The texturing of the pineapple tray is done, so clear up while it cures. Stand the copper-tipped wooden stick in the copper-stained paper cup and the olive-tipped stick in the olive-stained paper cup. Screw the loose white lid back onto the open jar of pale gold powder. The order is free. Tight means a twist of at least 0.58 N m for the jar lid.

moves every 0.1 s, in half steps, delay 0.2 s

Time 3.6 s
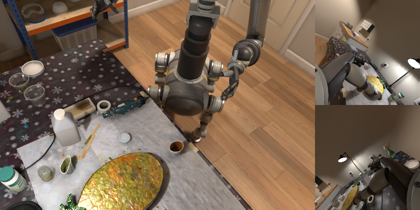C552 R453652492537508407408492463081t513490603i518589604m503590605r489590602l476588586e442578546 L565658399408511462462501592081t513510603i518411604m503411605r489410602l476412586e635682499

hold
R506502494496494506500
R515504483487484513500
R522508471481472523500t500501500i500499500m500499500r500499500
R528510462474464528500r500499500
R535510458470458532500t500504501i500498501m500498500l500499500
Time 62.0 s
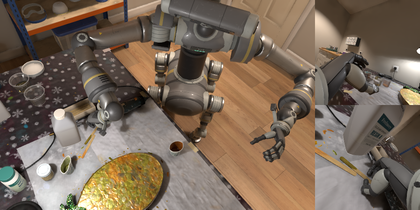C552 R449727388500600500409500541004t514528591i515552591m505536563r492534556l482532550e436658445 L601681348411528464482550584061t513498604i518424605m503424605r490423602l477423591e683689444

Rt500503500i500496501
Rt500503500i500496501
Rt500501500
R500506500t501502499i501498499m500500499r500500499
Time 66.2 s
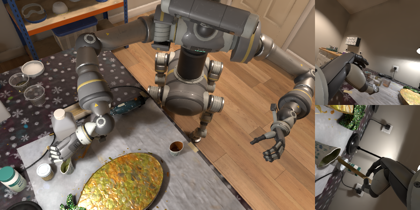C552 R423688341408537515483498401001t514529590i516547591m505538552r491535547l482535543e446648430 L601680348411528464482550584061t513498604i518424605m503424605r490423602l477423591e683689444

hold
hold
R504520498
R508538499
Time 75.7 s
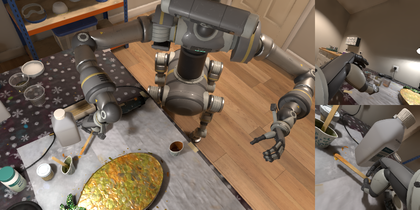C552 R447718378500600500404500529001t515529591i515547592m505538553r492534548l482534543e438655441 L601680347411528464482550584061t513498604i518424605m503424605r490423602l477423591e683689444

R549466487513466519500e520476465
R557474482516456525500e527476458
R561478482516450527500e535466452
R563478482516450527500e539462452
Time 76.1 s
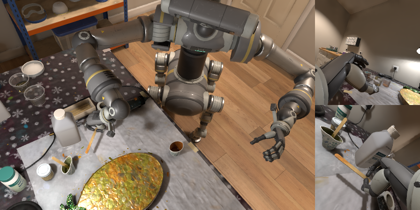C552 R454710376492600504402492516001t515529591i515547592m505538553r492535548l482534543e440651437 L601681347411528464482550584061t513498604i518424605m503424605r490423602l477423591e683689444

R563480482518450527500e541470452
R563482482518450527500e541476456
R563482484518450527500e541476460
R563478484518450527500e540474464
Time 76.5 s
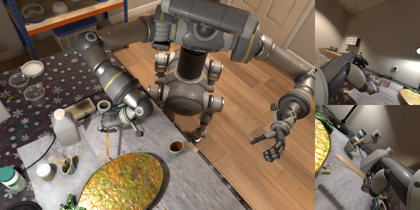C552 R466705372469595510407472478001t515529591i515547592m505538553r492535548l482534543e448644427 L601680347411528464482550584061t513498604i518424605m503424605r490423602l477423591e683689444

R563480484518450527500e542474467
R563482484518448527500
R563482486516448527500
R561482486516450527500
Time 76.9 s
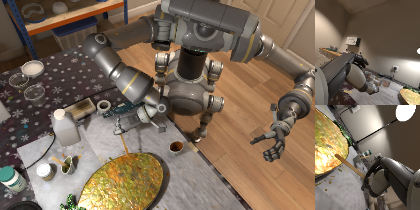C552 R479701369448585506429461442001t515529591i515547592m505538553r492535548l482534543e457639419 L601680347411528464482550584061t513498604i518424605m503424605r490423602l477423591e683689444

R561482486518450527500
R561480486518450527500
R561480486516450525500
R561482488518450525500e516490493
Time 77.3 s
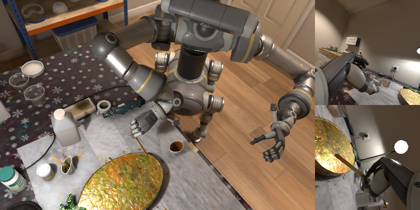C552 R492696365431572493465459416001t515529591i515547592m505538553r492535548l482534543e466634414 L601681347411528464482550584061t513498604i518424605m503424605r490423602l477423591e683689444

R559482488518450527500e498512496
R557482488518448527500e488524499
R557480486516448527500e490518501
R559480488516450527500e490516501
